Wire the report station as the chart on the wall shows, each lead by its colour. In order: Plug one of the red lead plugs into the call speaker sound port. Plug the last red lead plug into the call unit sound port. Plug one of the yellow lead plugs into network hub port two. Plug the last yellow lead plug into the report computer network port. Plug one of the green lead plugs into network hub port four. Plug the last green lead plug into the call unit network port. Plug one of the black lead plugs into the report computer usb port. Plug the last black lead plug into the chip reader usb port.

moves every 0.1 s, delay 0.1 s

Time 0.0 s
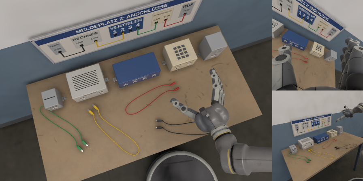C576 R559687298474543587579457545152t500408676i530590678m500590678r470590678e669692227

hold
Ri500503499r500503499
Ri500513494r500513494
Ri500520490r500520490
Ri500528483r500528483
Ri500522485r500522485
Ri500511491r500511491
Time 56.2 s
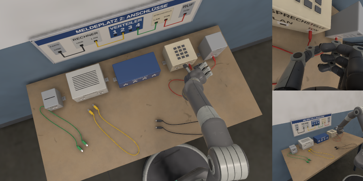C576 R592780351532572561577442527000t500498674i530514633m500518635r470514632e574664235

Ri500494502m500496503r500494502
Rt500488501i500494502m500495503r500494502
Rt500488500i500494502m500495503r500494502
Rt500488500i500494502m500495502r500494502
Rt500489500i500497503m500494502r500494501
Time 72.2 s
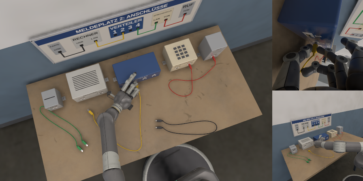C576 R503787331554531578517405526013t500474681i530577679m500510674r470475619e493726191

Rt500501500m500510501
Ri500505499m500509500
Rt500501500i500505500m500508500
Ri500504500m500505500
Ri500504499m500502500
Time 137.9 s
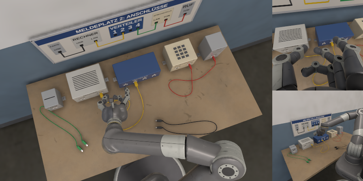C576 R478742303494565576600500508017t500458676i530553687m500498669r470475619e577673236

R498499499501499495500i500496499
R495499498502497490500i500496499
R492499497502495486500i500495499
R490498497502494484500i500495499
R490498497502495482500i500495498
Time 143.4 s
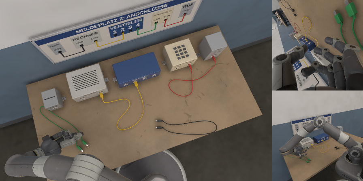C576 R424770258568555548434575508017t500458676i530529678m500498669r470475619e461679226

R490509487485494491500e487512494
R490509487485494491500e487513495
R490509489484494492500e489512496
R492509490483495496500
R493507492483497500500
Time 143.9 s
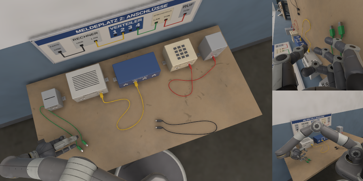C576 R418775251572556541449583477017t500458676i530529678m500498669r470475619e453686223

R497504495489498501500
hold
hold
hold
hold
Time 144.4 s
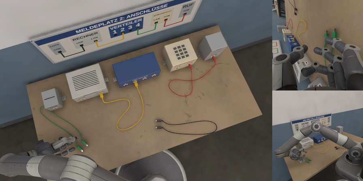C576 R417777248571561534451578462017t500458676i530529678m500498669r470475619e454687225

hold
R497503497492499501500
R494507493484498502500
R494508493481498502500
R493508492481498501500
R493508491481497501500
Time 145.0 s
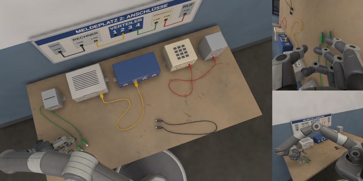C576 R415779246570568523451569447017t500458676i530529678m500498669r470475619e455689228

R493509492481497502500
R494508493481498502500e502513514
R494508493482498502500e501515514
R495507494485498502500
R496506494488498501500
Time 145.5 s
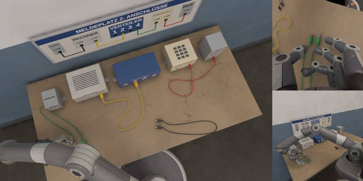C576 R411784241568574501453544424017t500458676i530529678m500498669r470475619e455695234

R498503497493499501500
hold
hold
hold
R509508498500498500500
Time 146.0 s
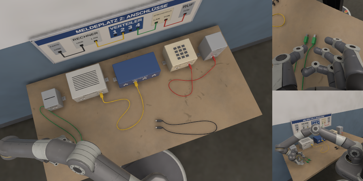C576 R410786239567574494454535418017t500458676i530529678m500498669r470475619e455698236

R518515496500496500500
R523518496500495500500
R522519496500495500500
R514518497
R506514499500499500500
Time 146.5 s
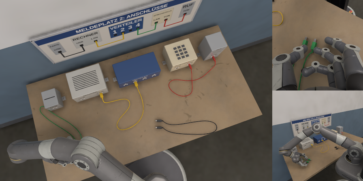C576 R418793238567574499460535415017t500458676i530529678m500498669r470475619e459696240

R501507500
R500502500
hold
Ri500502501
Rt500511500i500504502m500502501
Rt500512502
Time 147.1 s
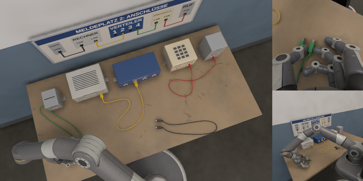C576 R420797237567574499461535415016t500458676i530527678m500497668r470475619e459698241

Rt500512502i500506502m500503502
Rt500511503i500507502
Rt500511502
Rt500512501i500507501m500501501
Rt500515499m500499500
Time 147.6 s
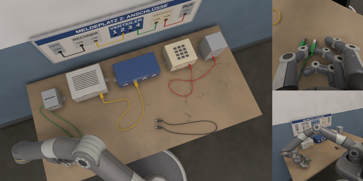C576 R420797237567574499460535415007t500469680i530529679m500500670r470475619e460697241

hold
hold
Ri500496499m500495498
Ri500494498m500492496
Ri500492498m500489495
Ri500498500m500488494
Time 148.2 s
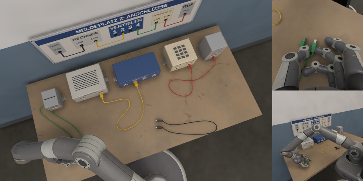C576 R420796238567574499461535415006t500471681i530527677m500501670r470475619e460697241

R501501499i500502501
R501492498m500488493
R501482496e505490499
R502475495
R503475495
R502484496
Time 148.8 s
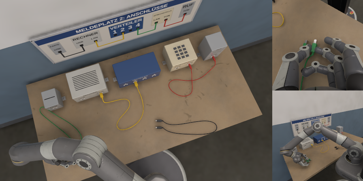C576 R420792236567574499461535415006t500472681i530527678m500501671r470475619e462693240

hold
R500500500
hold
hold
hold
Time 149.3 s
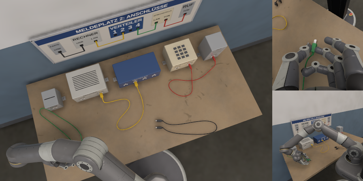C576 R421786235567574499461535415006t500472681i530528678m500501671r470475619e463690239

R500500500i500511500m500496497
Ri500516502m500493496
R500500499i500516502m500490494
Ri500516501m500487492
Ri500516500
Ri500516500
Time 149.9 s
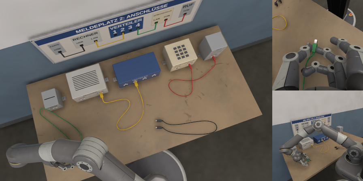C576 R421786235567574499461535415006t500473681i530548680m500502670r470475619e462690239

Ri500516499
Ri500516498
Ri500516498
Ri500513498
hold
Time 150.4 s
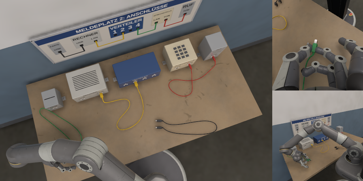C576 R421786235567574499461535415006t500473681i530573678m500502670r470475619e462690239

hold
R503495505504501500500
R507489510509502501500
R510483514513503501500
R512480518515504501500
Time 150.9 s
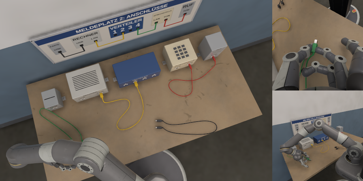C576 R423783238567575504458542419006t500473681i530578677m500502670r470475619e464687238

R512479520516505502500e515479496
R514478521517505503500
R514478521518506503500
R514478520518506503500
R514478520518506503500
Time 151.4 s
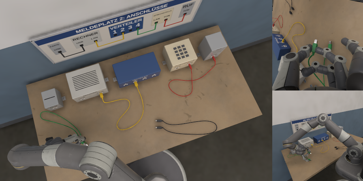C576 R430771250564574522448562441006t500473681i530578677m500502670r470475619e472675235

R515479521518506503500
R515483520517506504500
R515486519517506504500e514488496
R515487519517506504500
R515487520517506505500
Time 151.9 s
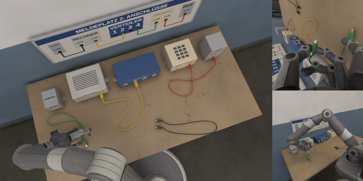C576 R438761261562569538437572470006t500473681i530578677m500502670r470475619e480666231

R516486520517507505500
R516486519516507505500
R515487519516507506500
R516488519516507506500
R516489518516507506500e512493498
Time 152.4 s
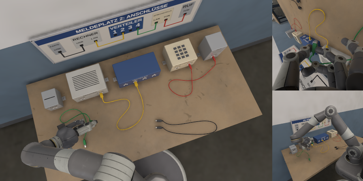C576 R446754272560562550427569502006t500473681i530578677m500502670r470475619e487660228

R516490517516506507500
R517490517516506507500
R517490517516507507500
R517491518516507507500
R518490519515507508500
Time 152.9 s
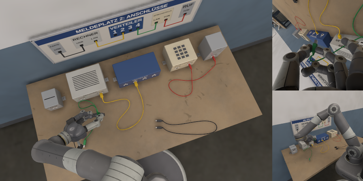C576 R455748282559553560421553531006t500473681i530578677m500502670r470475619e493656226

R519490519515506508500
R519490519516506508500
R520492519516506509500e511496501
R520493518515506509500e512497502
R521493518515506509500
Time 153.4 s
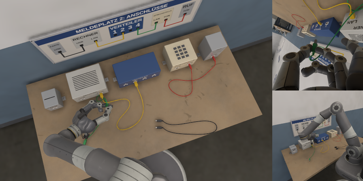C576 R466743293559545567420527553006t500473681i530578677m500502670r470475619e499653224

R521494517515506509500
R521494518515505510500
R522495518514505510500
R522496517514505510500
R522498516514505511500
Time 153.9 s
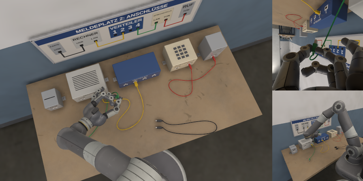C576 R477740303559537572424495565006t500473681i530578677m500502670r470475619e505651224

R524500516514505511500
R525500515514505511500e512500505
R523500515514504512500
R523501515514504512500
R524503514513504512500
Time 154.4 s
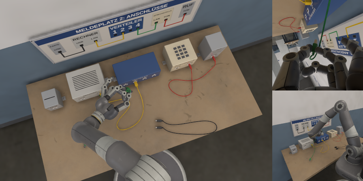C576 R490740312559530575435462566006t500473681i530578677m500502670r470475619e511650225

R525507513512504513500
R526508512512504513500
R525508512512504514500
R525509512512504514500
R525511511511504514500e515504509
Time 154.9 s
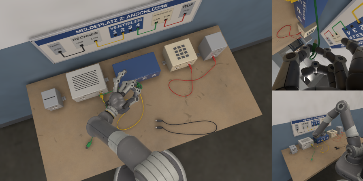C576 R503743320558527577454432558006t500473681i530578677m500502670r470475619e517651228

R525514509510504515500e517505509
R525517508510504515500
R524517507510504515500
R524518507509504516500
R525523506508504516500
